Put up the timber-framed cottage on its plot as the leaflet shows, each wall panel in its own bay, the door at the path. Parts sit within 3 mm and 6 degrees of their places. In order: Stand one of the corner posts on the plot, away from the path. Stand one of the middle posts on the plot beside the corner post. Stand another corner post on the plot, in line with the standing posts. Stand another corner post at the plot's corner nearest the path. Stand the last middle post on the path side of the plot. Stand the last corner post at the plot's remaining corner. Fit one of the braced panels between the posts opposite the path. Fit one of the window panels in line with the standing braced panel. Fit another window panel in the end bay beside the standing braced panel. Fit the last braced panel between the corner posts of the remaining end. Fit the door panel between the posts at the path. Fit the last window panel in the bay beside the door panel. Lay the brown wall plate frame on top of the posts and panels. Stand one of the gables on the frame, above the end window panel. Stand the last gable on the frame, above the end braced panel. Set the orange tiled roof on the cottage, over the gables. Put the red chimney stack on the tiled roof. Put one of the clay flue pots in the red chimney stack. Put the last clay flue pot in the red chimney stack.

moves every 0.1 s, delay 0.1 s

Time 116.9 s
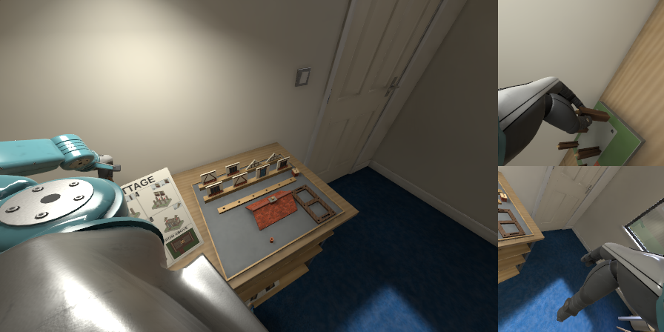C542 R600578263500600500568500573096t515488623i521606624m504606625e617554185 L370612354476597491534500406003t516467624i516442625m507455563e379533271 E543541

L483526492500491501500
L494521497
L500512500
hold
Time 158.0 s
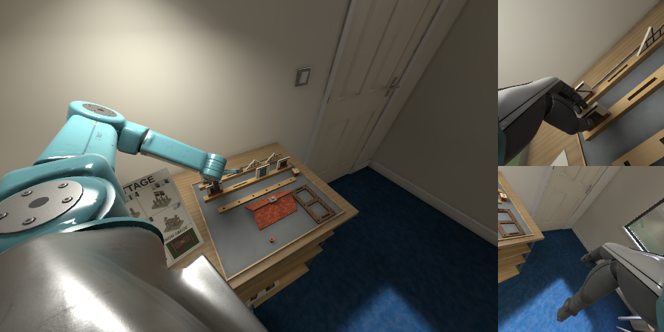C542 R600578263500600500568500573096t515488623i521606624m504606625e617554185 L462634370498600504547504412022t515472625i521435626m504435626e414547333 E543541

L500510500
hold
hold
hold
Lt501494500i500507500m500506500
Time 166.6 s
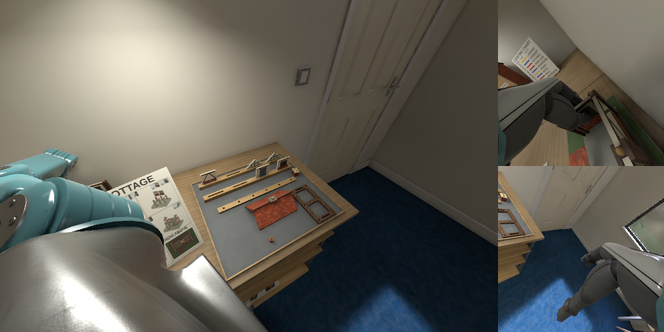C542 R600577263500600500568500573096t515488623i521606624m504606625e617554185 L322632339491600497585509552001t516463624i522447626m505445625e387560297 E543541

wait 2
Lt501493498i499506498m500502499
Lt501500500i500501500m500501500
Lt500501500i500499500m500499500
Lt500502500i500498500m500498500
Lt500502500i500498500m500497500
Lt500502500i500497500m500497500
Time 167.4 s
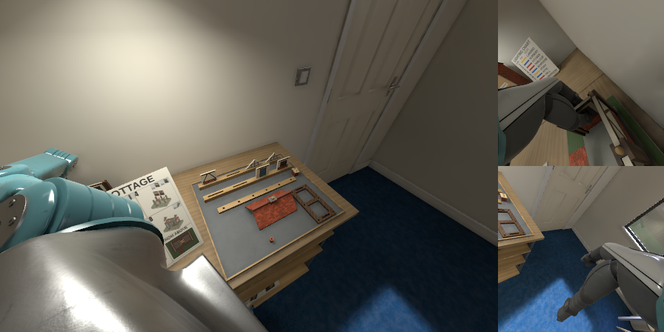C542 R600577263500600500568500573096t515488623i521606624m504606625e617554185 L322632339491600497585509552005t516465625i522446626m505444625e387560297 E543541

Lt500508500i500489500m500492500
Lt500506500i499489499m500492500
Li499492499
hold
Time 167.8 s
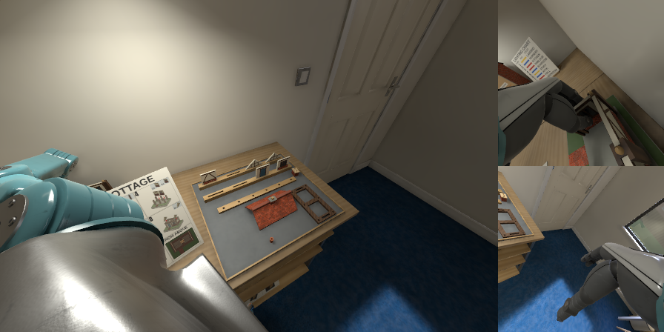C542 R600577263500600500568500573096t515488623i521606624m504606625e617554185 L322632339491600497585509552018t516470625i522437626m505437625e387560297 E543541

hold
hold
L500497500t499500500
L500491500m499500500
L500485500
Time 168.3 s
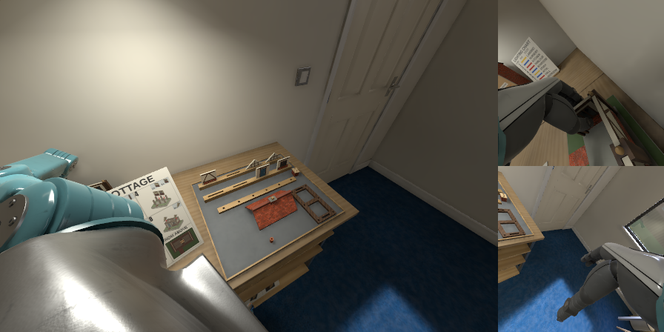C542 R600577263500600500568500573096t515488623i521606624m504606625e617554185 L322632339491600497585509552022t516472625i521435625m505434625e387560297 E543541

L500479500
L500476500
L500475500
L508478506500501499500
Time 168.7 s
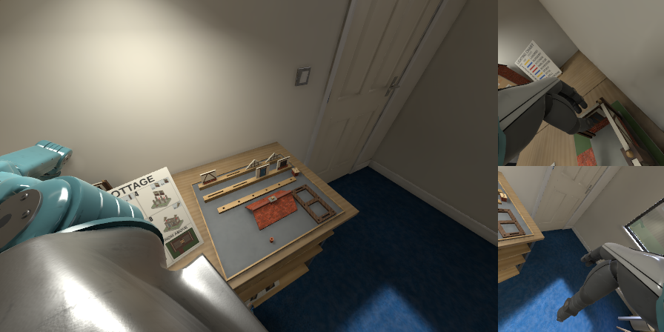C542 R600577263500600500568500573096t515488623i521606624m504606625e617554185 L322623339491600497585509552022t515472625i521435625m504434625e384555294 E543541

L523482516501503499500
L536488526501506499500
L543493531501507499500
L546496533501507499500
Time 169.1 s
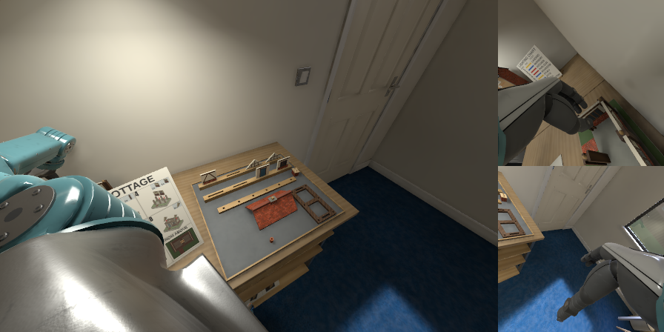C542 R600577263500600500568500573096t515488623i521606624m504606625e617554185 L330615345492600498587508548022t515472625i521434625m504434625e383551292 E543541

L546497533501508499500e505501513
L546498532501509498500e506503514
L546500532501510498500
L547500531500511499500
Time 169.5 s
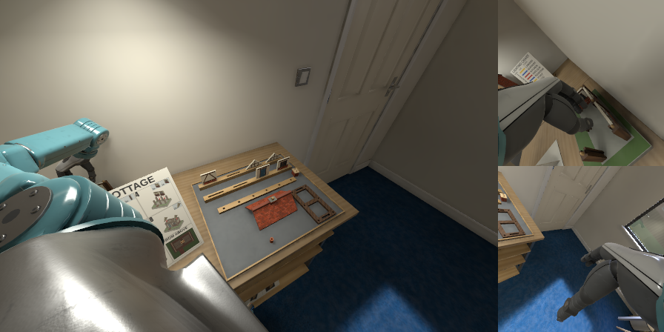C542 R600578263500600500568500573096t515488623i521606624m504606625e617554185 L350615359493600501593506538022t515472625i521434625m504434625e385551297 E543541

L548500531500512499500
L548500530500513498500
L548501528500515498500
L549501526500516499500
